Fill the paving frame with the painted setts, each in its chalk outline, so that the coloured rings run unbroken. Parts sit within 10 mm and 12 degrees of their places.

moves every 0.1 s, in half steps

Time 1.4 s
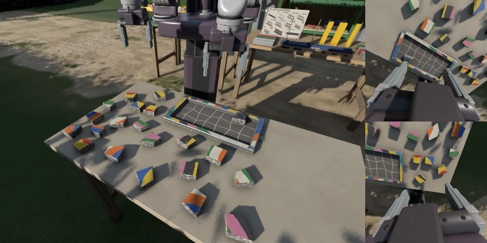C540 R458560437501600500401501517094e471447477 L535565380500600500401500516094e553466432

R500498502 L500498502
B503503495
B510511482
B519521466
L507502495 B528530451
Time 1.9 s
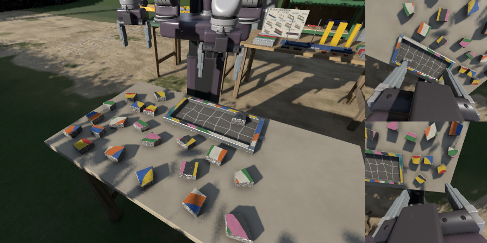C540 R457560437501600500403501524094e473447475 L530565374501600500403501523094e553466426

B535536441
B539538435
R500500498 B539538434
B535536440
B529530449
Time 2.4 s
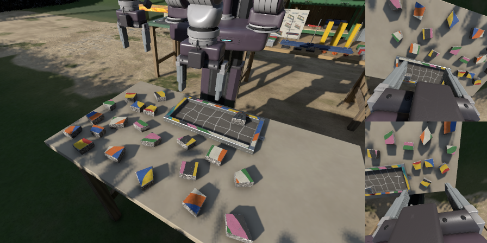C540 R458560429501600500411500546094e481447465 L514566352500600500411500545094e547466400

B521522463
B511512480
hold
hold
hold
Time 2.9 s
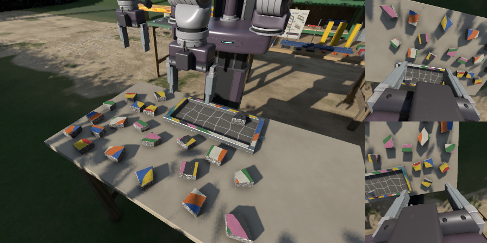C540 R457560430500600500414501550094e483447463 L509565350500600500413500550094e545466392

hold
hold
hold
hold
hold
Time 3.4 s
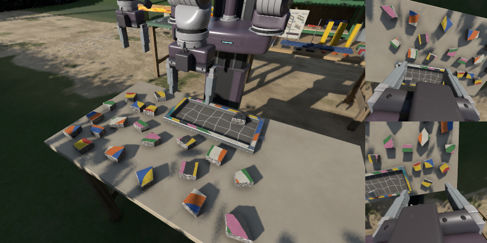C540 R457560429501600500414501550094e483447462 L509565349500600500413500550094e544466392

hold
hold
R486518485500514500460 L501522493500496500478
R469542464501532502500 L502550486500490500500
R448568441501552502500 L499582476500486500500
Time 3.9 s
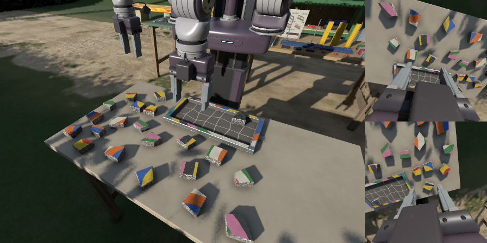C540 R452566424500600500423500564054e479450457 L509573347501600500411500546072e543470389

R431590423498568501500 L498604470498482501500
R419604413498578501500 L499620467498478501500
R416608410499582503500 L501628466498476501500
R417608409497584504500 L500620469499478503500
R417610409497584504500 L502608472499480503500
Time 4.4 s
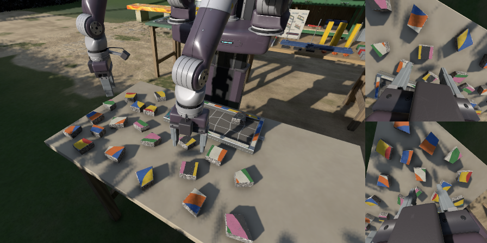C540 R430595399501600501487499599054e459479434 L508605338500600501404500527072e537495377

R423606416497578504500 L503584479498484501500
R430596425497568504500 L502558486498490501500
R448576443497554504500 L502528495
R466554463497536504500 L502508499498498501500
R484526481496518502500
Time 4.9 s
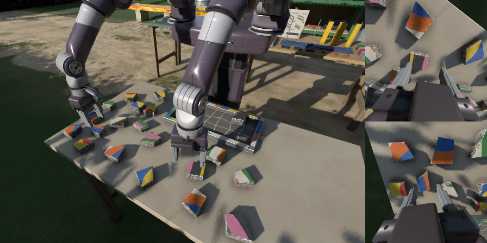C540 R416616383501600501536498593054e450513425 L508617335500600500402500520072e536508374

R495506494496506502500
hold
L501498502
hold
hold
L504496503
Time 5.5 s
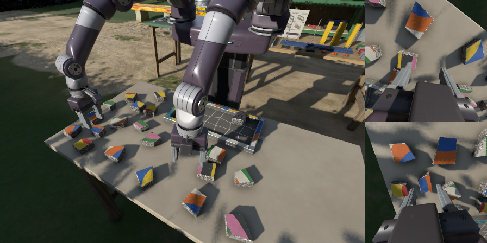C540 R415616383500600500537500593054e450515425 L508617335500600500402500520072e536508374

R504496503
hold
hold
hold
R499512498500502500500 L530498498500504500500
R496526497 L560498495500508500500
